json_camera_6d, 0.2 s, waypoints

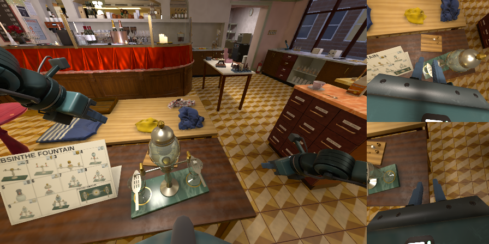R 348 174 513, -15 32 94, 97 -15 21, 26. L -257 -10 379, 15 32 93, 97 15 -21, 22. Base. Head 0 36. Camera 1440, 0 -81 -59
{"right": {"position": [0.348, 0.174, 0.513], "rotation": [-0.209, -0.936, 0.284, 0.966, -0.152, 0.210], "gripper": 0.026}, "left": {"position": [-0.257, -0.010, 0.379], "rotation": [0.206, -0.934, 0.291, 0.967, 0.149, -0.208], "gripper": 0.022}, "base": [0.000, 0.000, 0.000], "head": [0.000, 0.628]}

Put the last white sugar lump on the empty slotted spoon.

{"right": {"position": [0.348, 0.173, 0.514], "rotation": [-0.219, -0.934, 0.282, 0.964, -0.162, 0.210], "gripper": 0.026}, "left": {"position": [-0.258, -0.010, 0.379], "rotation": [0.206, -0.935, 0.290, 0.967, 0.149, -0.208], "gripper": 0.022}, "base": [0.002, 0.015, -0.118], "head": [-0.008, 0.629]}
